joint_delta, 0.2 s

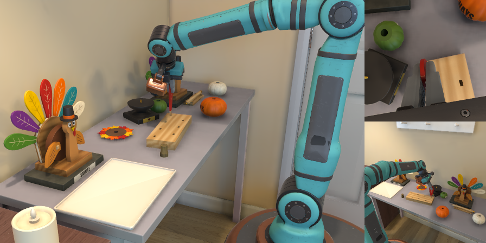R joints 5 -8 115 -31 70 -89, 570 -157 137, 4 -50 -87, -100 -8 0, 4. Base. Camera 109 1137 556, 28 -88 -37, -95 -31 2

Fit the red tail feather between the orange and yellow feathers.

R517503454506530456496 B500500500
